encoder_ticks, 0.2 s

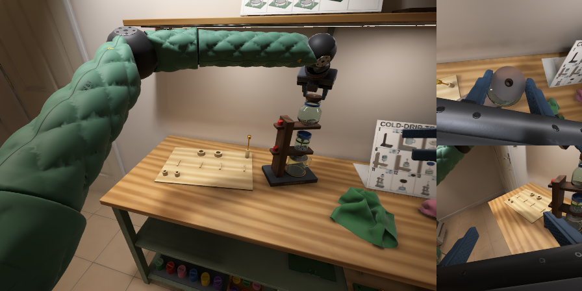R joints 32 51 -1 129 -68 69 -17, 600 -247 400, 23 93 -28, 96 -26 -7, 110. L joints 112 20 -100 88 -104 64 58, 938 -85 392, 63 -17 -75, -28 -96 -1, 55. Torso joints 598. Camera 148 25 601, 81 28 -52, 32 -95 -1
2414,2630,2036,3514,1270,2830,1859,110,3320,2278,910,3047,862,2773,2706,55,598

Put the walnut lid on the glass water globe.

2413,2630,2036,3514,1270,2830,1859,110,3317,2279,909,3050,858,2772,2709,45,599
